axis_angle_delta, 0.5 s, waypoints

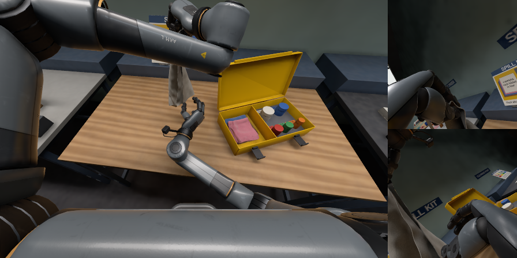R 545 18 250, 97 24 -5, 25 -92 31, 31, tips 17 23 124, 26 71 125, 6 71 125, -13 40 67. L 625 54 486, 52 46 -72, -54 -48 -69, 0, tips 16 -38 125, 24 -51 125, 6 -51 126, -14 -43 56. Base. Head 0 55. Camera 122 0 655, 57 0 -82, 0 -100 0

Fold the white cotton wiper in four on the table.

right position: 1.7 1.6 -0.3; rotation: -0.20 0.69 0.69 0.3; gripper: 3.1; thumb: 0.0 0.0 -0.1; index: 0.0 0.0 0.0; middle: 0.0 -0.1 -0.1; ring: 0.0 0.0 0.0
left position: 0.0 0.0 0.0; thumb: 0.3 -2.3 -0.8; index: -0.1 1.1 -0.4; middle: 0.0 1.1 -0.6; ring: 0.0 0.1 0.1
base: 0.0 0.0 0.0
